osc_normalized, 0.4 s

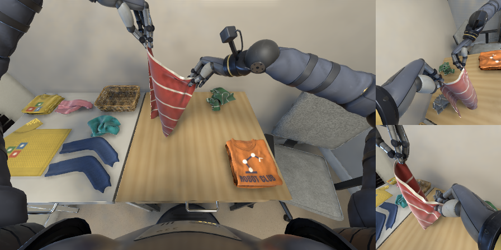R 526 -10 1135, -10 67 -73, 97 24 9, 0, tips 14 46 124, 22 52 126, 3 51 126, -13 47 121, -27 49 109. L 550 119 1253, -2 -22 -98, -57 81 -17, 0, tips 15 -43 124, 22 -50 126, 5 -47 125, -12 -47 122, -28 -49 109. Base. Head 0 52. Camera 126 0 1406, 61 0 -79, 0 -100 0

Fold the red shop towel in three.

[0.094, -0.095, 0.154, -0.269, -0.116, -0.010, 0.99, 0.000, 0.000, 0.000, 0.000, 0.000, 0.000, 0.000, 0.000, 0.000, 0.000, 0.000, 0.000, 0.000, 0.000, 0.000, 0.054, 0.043, -0.036, -0.014, 0.000, 0.371, 1.00, 0.000, 0.000, 0.000, 0.000, 0.000, 0.000, 0.000, 0.000, 0.000, 0.000, 0.000, 0.000, 0.000, 0.000, 0.000, 0.000, 0.000, 0.000, 0.000, 0.000]
